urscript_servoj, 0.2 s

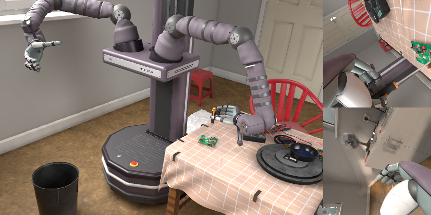R joints 50 62 67 99 25 18 5, 676 -23 448, -6 99 16, 91 12 -41, 114, tips 15 -24 137, 21 109 141, 4 109 141, -13 110 136, -28 111 118. L joints 83 62 5 72 150 -103 -97, 141 475 163, 4 -98 -21, 99 2 11, 12, tips 15 -28 139, 23 -55 141, 4 -54 140, -12 -53 136, -28 -53 121. Torso joints 466. Camera 1389 1103 810, -73 -55 -41, -63 78 7
servoj([0.8739, 1.0883, 1.1746, 1.7332, 0.4389, 0.3054, 0.0953]) # right
rq_move(0) # right
set_thumb([0.015, -0.024, 0.137]) # right
set_index([0.021, 0.109, 0.141]) # right
set_middle([0.004, 0.109, 0.141]) # right
set_ring([-0.013, 0.110, 0.136]) # right
set_little([-0.028, 0.111, 0.118]) # right
servoj([1.4549, 1.0742, 0.0797, 1.2492, 2.6211, -1.7934, -1.6882]) # left
rq_move(227) # left
set_thumb([0.015, -0.028, 0.139]) # left
set_index([0.023, -0.055, 0.141]) # left
set_middle([0.004, -0.054, 0.140]) # left
set_ring([-0.012, -0.053, 0.136]) # left
set_little([-0.028, -0.053, 0.121]) # left
set_torso([0.466])

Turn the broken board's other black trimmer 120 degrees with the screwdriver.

servoj([0.8742, 1.0879, 1.1754, 1.7329, 0.4390, 0.3056, 0.0953]) # right
servoj([1.4598, 1.0892, 0.0791, 1.2383, 2.6326, -1.7906, -1.6811]) # left
rq_move(255) # left
set_thumb([0.018, -0.062, 0.125]) # left
set_index([0.020, -0.035, 0.131]) # left
set_middle([0.004, -0.045, 0.135]) # left
set_ring([-0.012, -0.047, 0.134]) # left
